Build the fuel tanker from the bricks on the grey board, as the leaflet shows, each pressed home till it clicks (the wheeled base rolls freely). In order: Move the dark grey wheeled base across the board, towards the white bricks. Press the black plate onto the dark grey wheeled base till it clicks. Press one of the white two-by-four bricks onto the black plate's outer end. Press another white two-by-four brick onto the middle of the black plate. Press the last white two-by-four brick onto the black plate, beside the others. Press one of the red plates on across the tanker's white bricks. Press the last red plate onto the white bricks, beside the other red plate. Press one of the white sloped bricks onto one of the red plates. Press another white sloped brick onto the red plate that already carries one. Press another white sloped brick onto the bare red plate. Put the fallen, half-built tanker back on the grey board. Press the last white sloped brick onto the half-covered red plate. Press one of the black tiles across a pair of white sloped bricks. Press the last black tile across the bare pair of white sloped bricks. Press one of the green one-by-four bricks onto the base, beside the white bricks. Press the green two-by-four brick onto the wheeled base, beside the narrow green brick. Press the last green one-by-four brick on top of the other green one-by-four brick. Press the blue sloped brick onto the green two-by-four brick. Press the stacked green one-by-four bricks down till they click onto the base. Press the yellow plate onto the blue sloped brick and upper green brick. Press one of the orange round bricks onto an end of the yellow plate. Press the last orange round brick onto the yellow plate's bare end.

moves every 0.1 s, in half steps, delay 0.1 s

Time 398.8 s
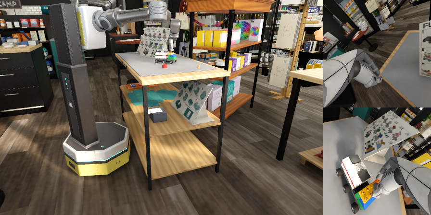C522 R522555686501600501489499599003t518537622i519564623m507549567r489546560e497485580 L397504802499600500489500401000t517460634i517439635m507453580r489457571e306450793

R500502500t500512496i502489495m500500501r500500501
Rt501519493i503482491
R500504500t501519492i504481490
R500506500t502520492
R497510500t502520492r500500499
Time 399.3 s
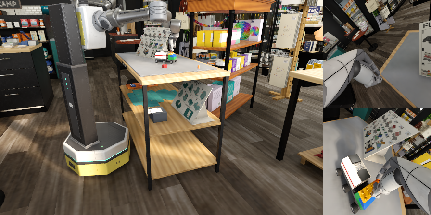C522 R523555686501600501489499599002t518538621i519563623m507549568r489546561e497486580 L397504802499600500489500401000t517460634i517439635m507453580r489457571e306450793

R497510500t502520492
R497510500t502520492
Rt501520492
Rt501520493m500500499
Rt501520493
